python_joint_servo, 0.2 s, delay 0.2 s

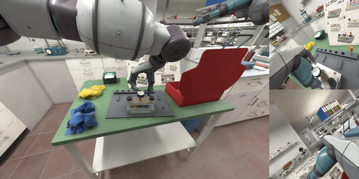R joints 80 60 8 134 -132 81 -76, 650 -363 452, 78 57 -26, 62 -75 24, 119, tips 21 -14 152, 30 130 154, 6 130 155. L joints 153 8 -100 105 89 -105 135, 648 -125 152, 0 1 -100, -71 -70 -1, 59, tips 21 -12 155, 31 -106 157, 8 -77 144. Torso joints 284. Camera 265 -17 404, 83 -16 -54, -19 -98 0
right.servo_j([1.396, 1.048, 0.142, 2.338, -2.305, 1.410, -1.334])
right.gripper.move(0.119)
right.move_thumb(0.021, -0.014, 0.152)
right.move_index(0.030, 0.130, 0.154)
right.move_middle(0.006, 0.130, 0.155)
left.servo_j([2.663, 0.140, -1.748, 1.826, 1.546, -1.841, 2.360])
left.gripper.move(0.059)
left.move_thumb(0.021, -0.012, 0.155)
left.move_index(0.031, -0.106, 0.157)
left.move_middle(0.008, -0.077, 0.144)
torso.move(0.284)

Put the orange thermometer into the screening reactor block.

left.gripper.move(0.084)
left.move_thumb(0.022, 0.013, 0.152)
left.move_index(0.022, -0.129, 0.153)
left.move_middle(0.008, -0.054, 0.096)
